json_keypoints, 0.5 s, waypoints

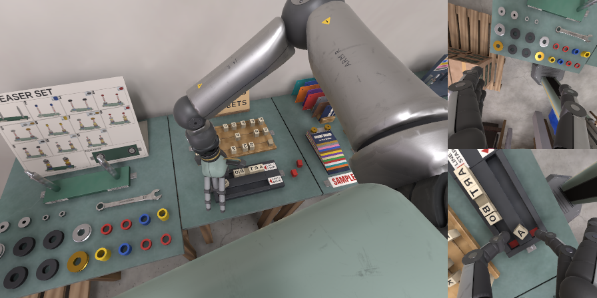R 389 -142 880, -19 -19 -96, -81 59 4, 42, tips 0 -31 145, 23 102 129, 0 29 147, -23 102 129. L 347 445 1177, 0 0 -100, 0 -100 0, 126, tips 0 76 145, 23 -74 147, 0 -74 147, -23 -74 147. Base. Head -23 56. Camera 119 -26 1508, 51 -22 -83, -39 -92 0
{"right": {"points": [411.6, -119.7, 995.3, 414.3, -160.5, 878.3, 363.9, -124.0, 881.0], "thumb": [0.0, -31.1, 144.9], "index": [23.0, 102.5, 129.2], "middle": [0.0, 28.9, 146.6], "ring": [-23.0, 102.3, 129.3]}, "left": {"points": [347.5, 444.9, 1296.5, 347.0, 371.5, 1176.7, 347.3, 517.6, 1176.3], "thumb": [0.0, 75.7, 144.9], "index": [23.0, -74.1, 146.5], "middle": [0.0, -74.1, 146.5], "ring": [-23.0, -74.1, 146.5]}, "base": [0.0, 0.0, 0.000], "head": [-0.402, 0.978]}

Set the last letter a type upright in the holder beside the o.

{"right": {"points": [397.6, -151.6, 998.9, 400.3, -175.3, 877.2, 377.1, -117.1, 881.5], "thumb": [0.0, -30.9, 144.9], "index": [23.0, 102.1, 129.7], "middle": [0.0, 29.3, 146.3], "ring": [-23.0, 101.7, 129.9]}, "left": {"points": [347.3, 444.8, 1296.5, 346.9, 371.5, 1176.6, 347.3, 517.6, 1176.3]}, "base": [-0.1, -0.1, 0.000], "head": [-0.400, 0.977]}
